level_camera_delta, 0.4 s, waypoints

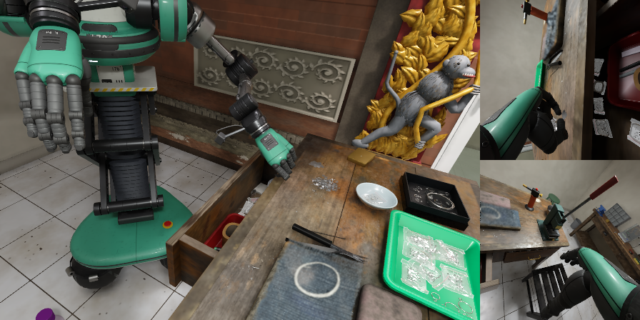R -232 195 379, 0 100 0, 29 0 -96, 96, tips 15 -12 123, 21 106 124, 4 106 125, -13 107 122, -28 104 102. L 161 428 614, 52 83 20, -37 1 93, 1, tips 18 -34 106, 18 -57 108, 6 -44 67, -10 -42 60, -21 -40 54. Camera 461, 5 53 84, 100 -8 0

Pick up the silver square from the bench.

R500500500 L500495501500500500499t500497499i501503499m500500500r500500500l500500500
